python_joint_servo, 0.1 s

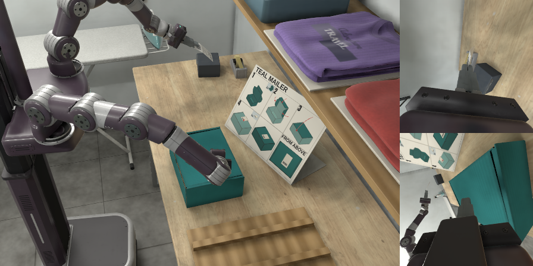R joints 26 85 -10 50 -127 -82 142, 596 -255 161, 13 81 -57, -10 -56 -82, 0. L joints 35 30 43 73 -60 -35 125, 599 432 225, 86 0 -52, -52 0 -86, 0. Torso joints 851. Base. Camera 411 -1274 1186, 9 75 -66, 99 -12 0
right.servo_j([0.456, 1.476, -0.170, 0.880, -2.222, -1.435, 2.485])
right.gripper.move(0.000)
left.servo_j([0.616, 0.529, 0.742, 1.273, -1.049, -0.613, 2.182])
left.gripper.move(0.000)
torso.move(0.851)
base.move(0.000, 0.000, 0.000)

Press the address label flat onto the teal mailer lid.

right.servo_j([0.446, 1.642, -0.229, 0.617, -2.251, -1.562, 2.586])
left.servo_j([0.528, 0.406, 0.847, 1.342, -0.864, -0.599, 2.055])
